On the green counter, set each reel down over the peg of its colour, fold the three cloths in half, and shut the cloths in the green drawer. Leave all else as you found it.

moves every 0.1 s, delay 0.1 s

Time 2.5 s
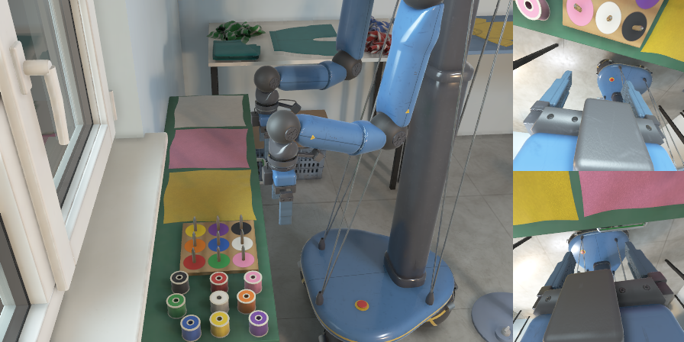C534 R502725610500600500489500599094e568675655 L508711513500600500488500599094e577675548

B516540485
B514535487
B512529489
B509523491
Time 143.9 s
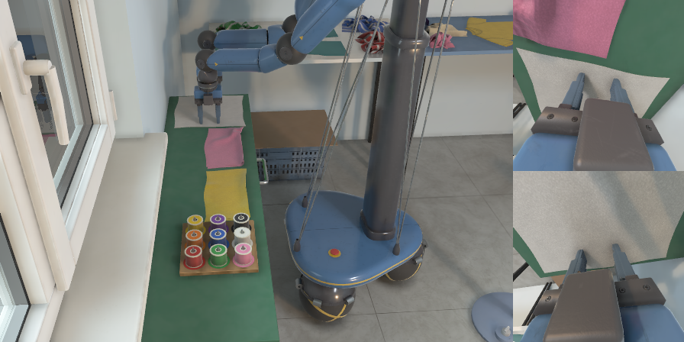C534 R452738728500600500400500494050e531670730 L455739682500600500400500494050e523657648

R499504500
hold
R499503500
hold
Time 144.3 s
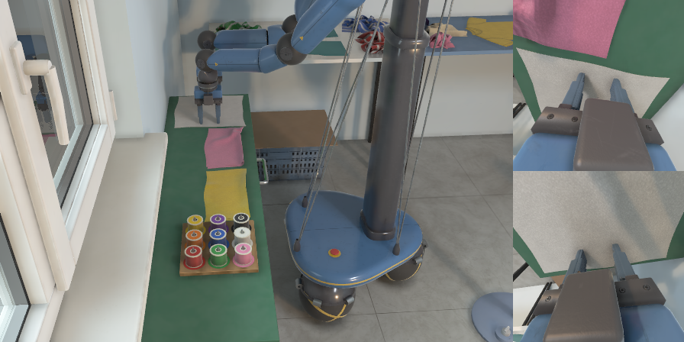C534 R452738728500600500400500494050e531670730 L455739682500600500400500494050e523657648

hold
R499503500500500500493 L501504500500500500494
hold
L501505500500500500494
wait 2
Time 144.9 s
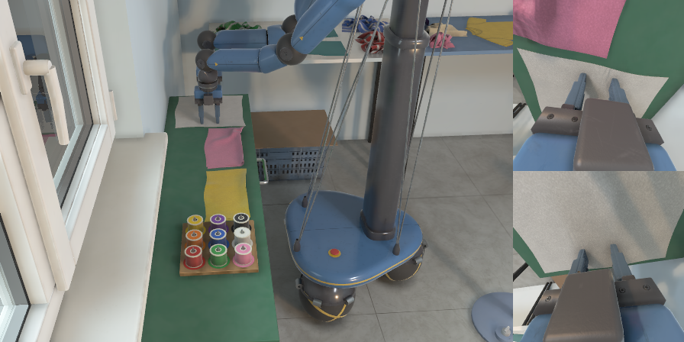C534 R452738728500600500400500494044e531670730 L455739682500600500400500494045e523657648

hold
R500503500500500500496 L500505499500500500495
hold
R499504500 L500504499
hold
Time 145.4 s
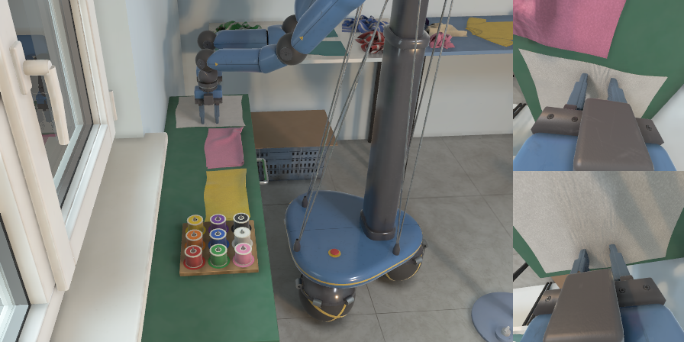C534 R452738728500600500400500494040e531670730 L455739682500600500400500494040e523657648

R500503500500500500494 L500504499500500500495
L499505500
hold
hold
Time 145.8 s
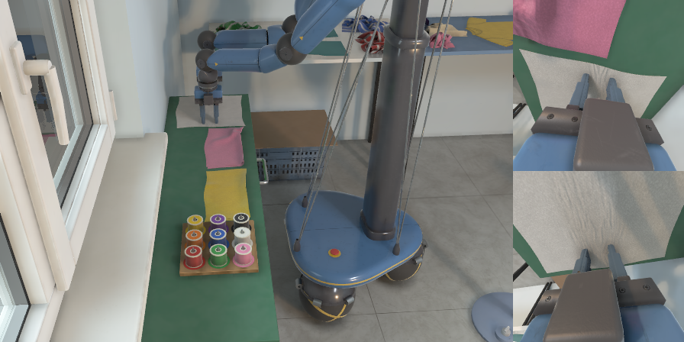C534 R452738728500600500400500494035e531670730 L455739682500600500400500494035e523657648

R499503500500500500496 L500504499501500500495
hold
hold
L500505499
R499503500500500500495 L500505499500500500495
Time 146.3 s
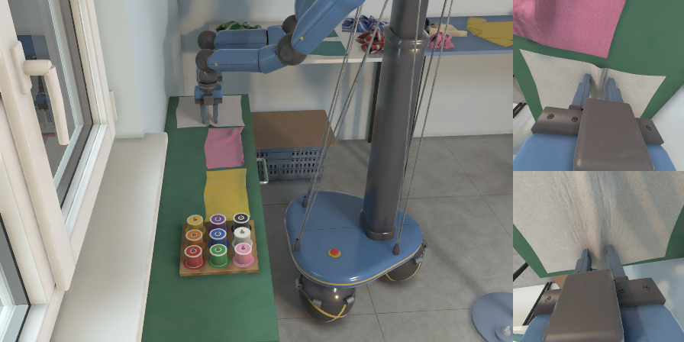C534 R452738728500600500400500494031e531670730 L455739682500600500400500494031e523657648

hold
hold
hold
R499503500500500500495 L500505499500500500495
hold
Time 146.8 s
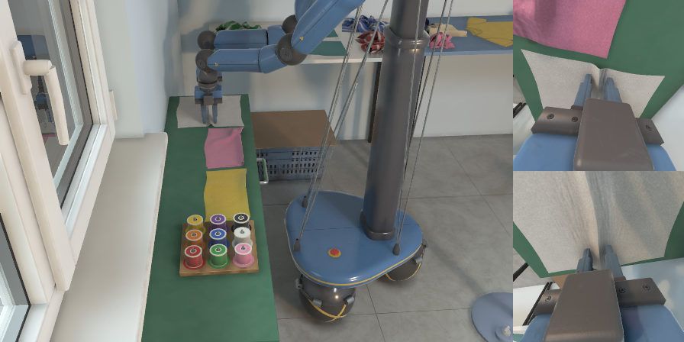C534 R452738728500600500400500494026e531670730 L455739682500600500400500494027e523657648

hold
hold
R500502500500500500495 L500505499500500499494
hold
R499503500 L501505499500500500500
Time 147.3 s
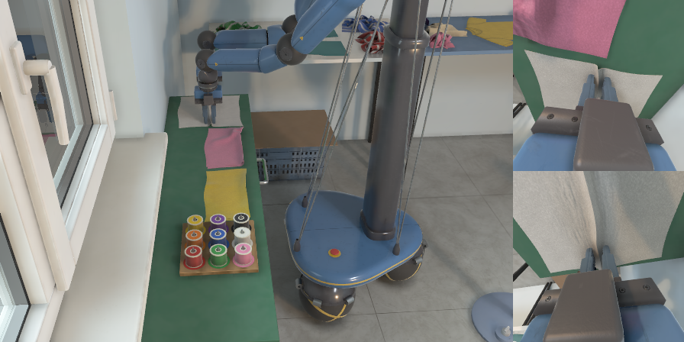C534 R452738728500600500400500494017e531670730 L455739682500600500400500494016e523657648

R499501500 L499500500
hold
L499501500
L500501500500500500503
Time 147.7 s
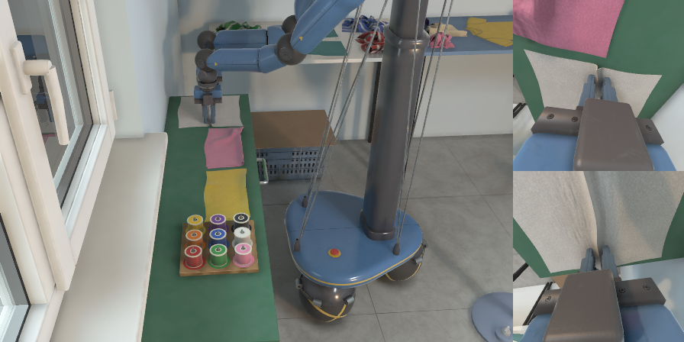C534 R452738728500600500400500494017e531670730 L454738682500600500400500494016e523657648

hold
hold
hold
R500502500 L500503500500500499497
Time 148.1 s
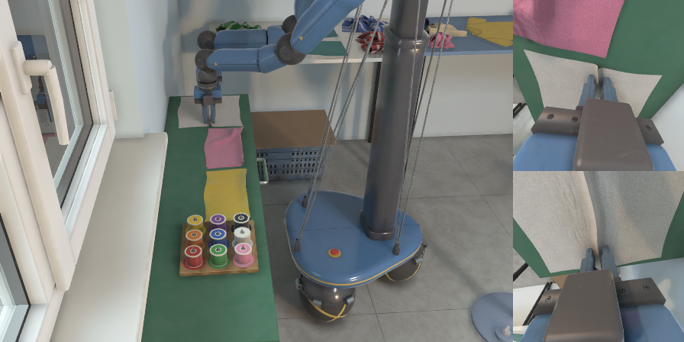C534 R452738728500600500400500494017e531670730 L454739682500600500400500494019e523657648

L500504500
L500505500
R499503500
L501504500
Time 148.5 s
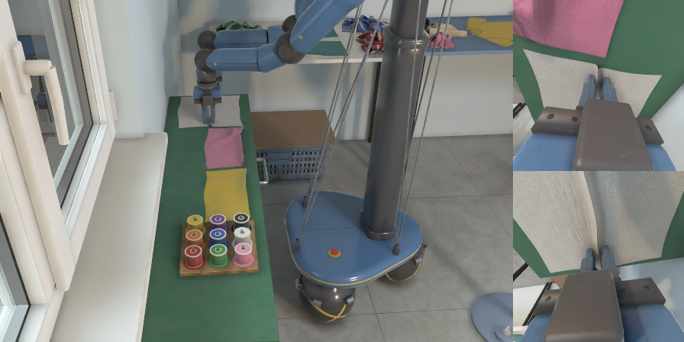C534 R452738728500600500400500494017e531669730 L454739682500600500400500494016e522656649

hold
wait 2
R500503500500500500493 L501504500500500500494
L501505500
L501505500501500499494
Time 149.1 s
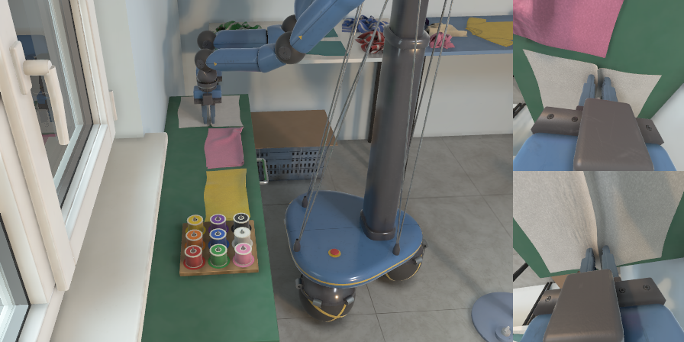C534 R452738728500600500400500494017e531670730 L454739682500600500400500494016e522657649

L501504500
hold
hold
R500503500500500500497 L501504500500500500497
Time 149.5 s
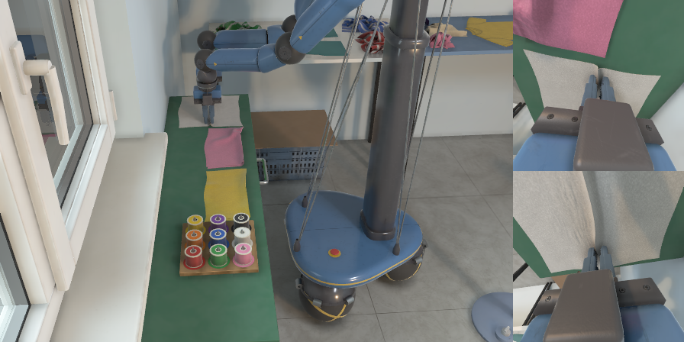C534 R452738728500600500400500494010e531670730 L454739682500600500400500494011e522657648

L501504500500500500497
R500503500500500500503 L501504500500500499504
L501505500500500499490
R500503500500500500495 L501504500
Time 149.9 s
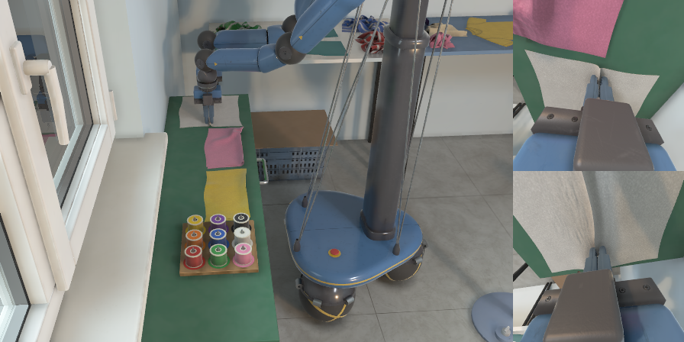C534 R452738728500600500400500494005e531670730 L454739682500600500400500494007e522657649

hold
hold
hold
hold
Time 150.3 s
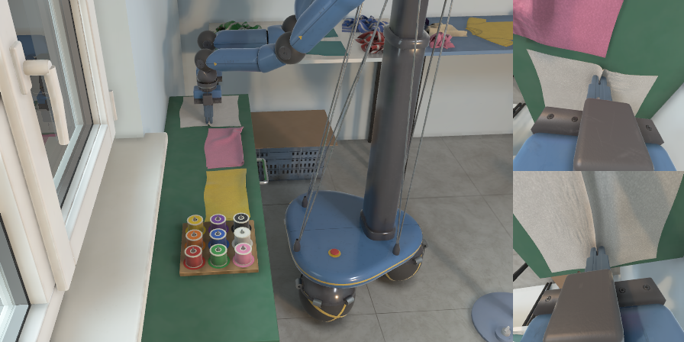C534 R452738728500600500400500494002e532670730 L454739682500600500400500494002e522657649

hold
L501505500
hold
hold
L501504500
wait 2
R500501500 L501502500
R499497500 L501499499500500500500
R499492500500500501500 L501493499500500501500
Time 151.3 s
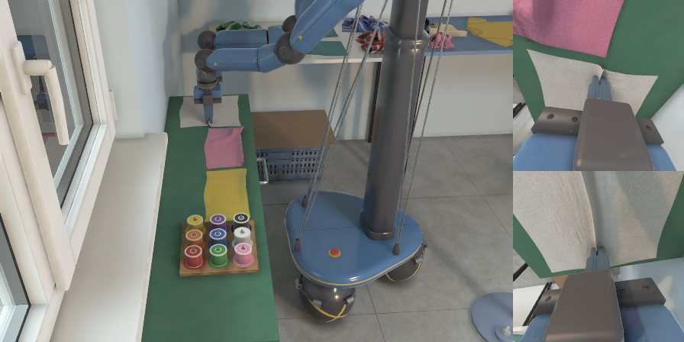C534 R452738728500600500400500494002e532670730 L454738682500600500400500494002e522657649

R499487500 L500487500500500502500
R500483500500500502500 L501483500500500502500
R500481500499500502500 L501481500500500502500
R500482500499500502500 L500481499500500502500
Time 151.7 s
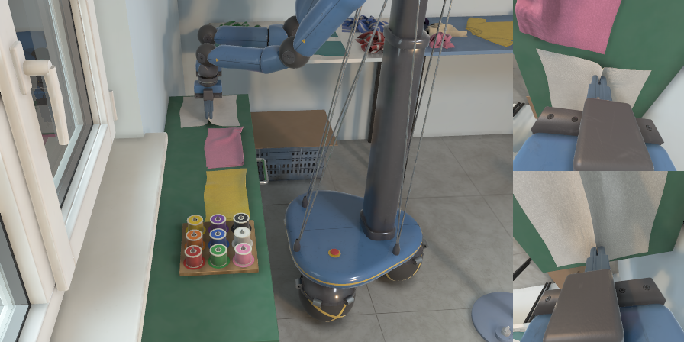C534 R452731728497600500400497494002e533670730 L454731682497600500400497494002e527660647

R499482501500500502500 L500482499500501502500
R499482501500500502500 L499482500500501502500
R499481500500500502500 L499482500499500503500
R498481500500500503500 L499481499499500503500
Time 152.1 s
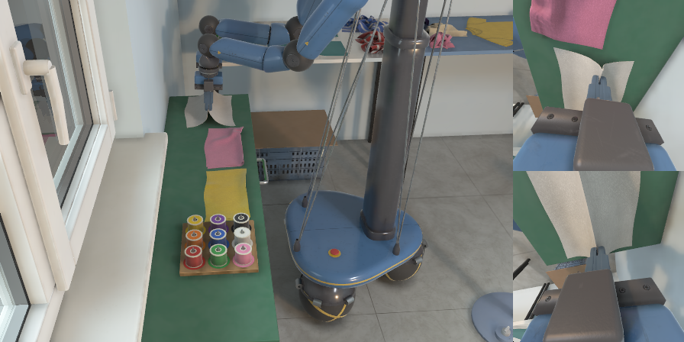C534 R451723728494600499400494494002e535671731 L454723682493600500400493495002e529662646

R497482500500500504500 L499481500500500504500
R498482500500500504500 L497482500500500504500
R498481500500500505500 L497482499499500504500
R497482500500500505500 L497481500499500504500
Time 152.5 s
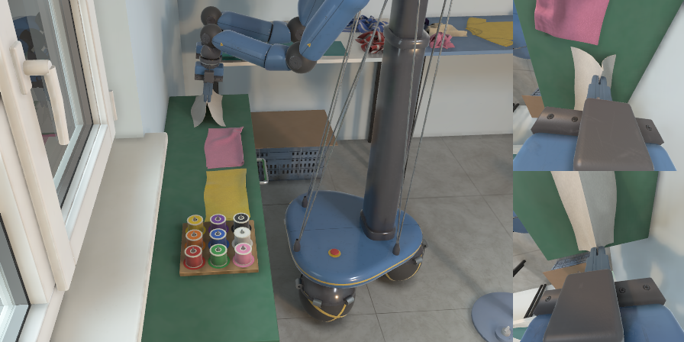C534 R450716728488599499401488494002e536671731 L453716682488599500401488495002e531663645

R497482500500500504500 L498482500500500504500
R498483500500500504500 L498484500500500505500
R498487500499500504500 L498487499500500505500
R499498500499500505500 L499497499499500505500
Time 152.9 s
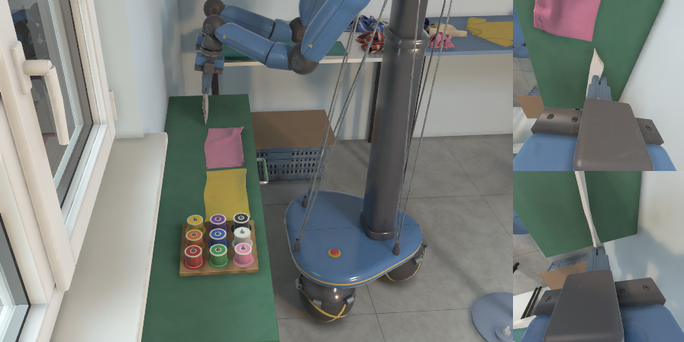C534 R449708728481598499402481494002e537672731 L452708682481598499402481495002e532664645

R501507500500500506500 L501507500499500505500
R505512501500500506500 L505512500500500506500
R508513501500500506500 L508513500500500506500
R511513501500500506500 L511514500499500506500
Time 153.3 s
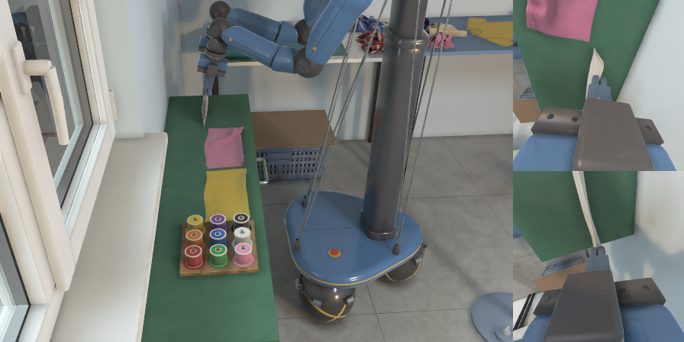C534 R450711728473596498404473494002e542673731 L453712682473596499404473495002e537666644

R512512501500500506500 L512513501499500506500
R512512501500500506500 L512512501500500506500
R512512501500500507500 L512511501500500507500
R513512501499500507500 L512512500500500507500
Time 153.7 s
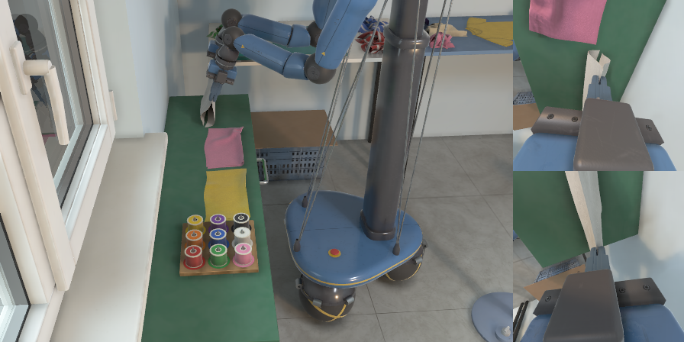C534 R455717728465593498407464494002e553675731 L458717682464593498407464495002e545670641

R513511501499500506500 L513512500500500506500
R513512501500500506500 L513511500499500506500
R513512501500500506500 L513511501499500506500
R513511501500500506500 L512512501500500506500
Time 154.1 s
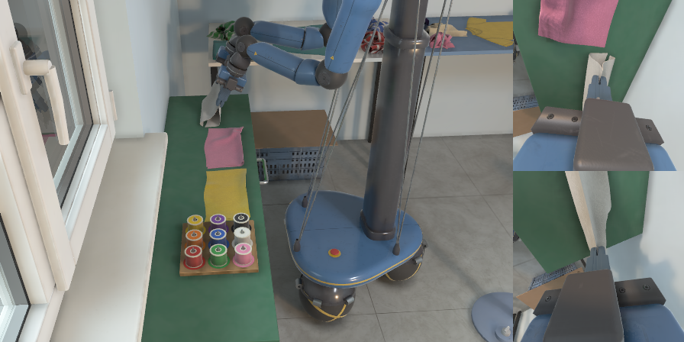C534 R461722729456590497411456495002e565676731 L464722683456590498411455495002e553673637

R512511501500500506500 L512512500500500506500
R513512500500500505500 L513512500500500505500
R513512501500500505500 L514512501500500504500
R513512501500500504500 L513512500499500504500
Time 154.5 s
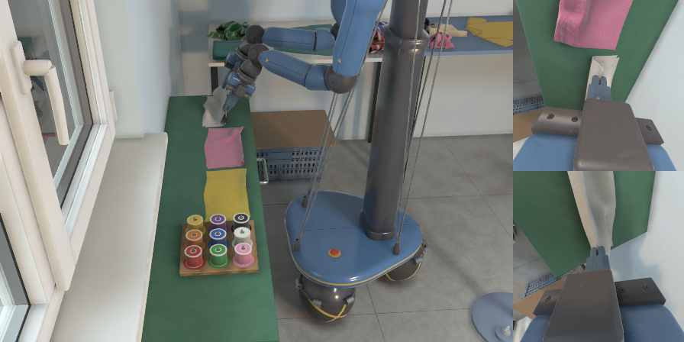C534 R467727729448586497415448495002e576675731 L469728683448586498415448495002e560674634

R513511501499500504500 L513511500499500504500
R513511501500500505500 L513511501500500505500
R513510501500500505500 L513510501500500505500
R512507501500500504500 L511507500500500504500
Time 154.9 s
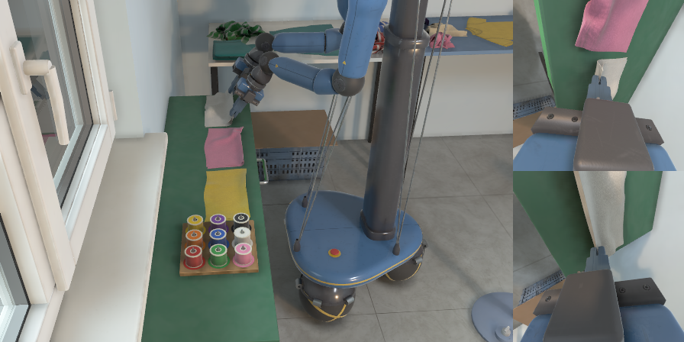C534 R473733729442581496419442495002e586673731 L476733683442581497419442496002e567675630

R510505501500500503500 L509505500500500503500
R506503500500500502500 L507503500500500502500
R504502500 L505502500
R502501500500500501500
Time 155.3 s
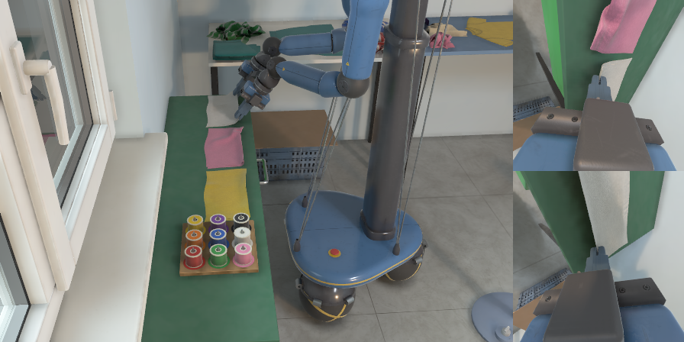C534 R476734729440580496421439495002e590672731 L479735684439579497421439496002e569676628

hold
hold
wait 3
R499499501 L500500501
hold
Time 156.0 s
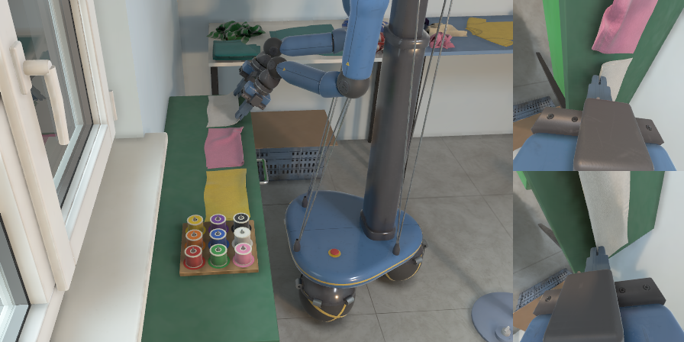C534 R476735730439579496421439495002e590672731 L479735684439579497421439496002e569676628

R500500501
hold
hold
R500500500500500500514 L500500499500500501514
hold
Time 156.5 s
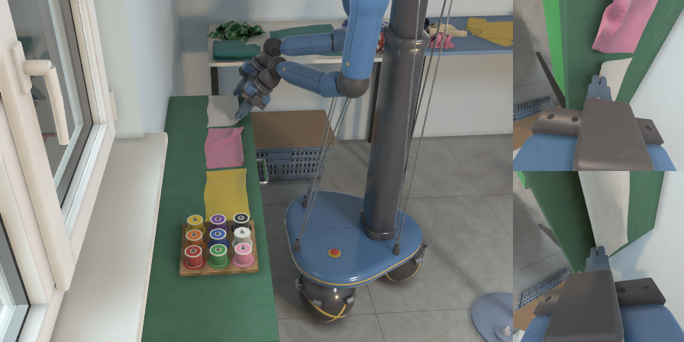C534 R476735730439579496421439495002e590672731 L479735684439579497421439496002e569676628

L500500500
hold
hold
hold
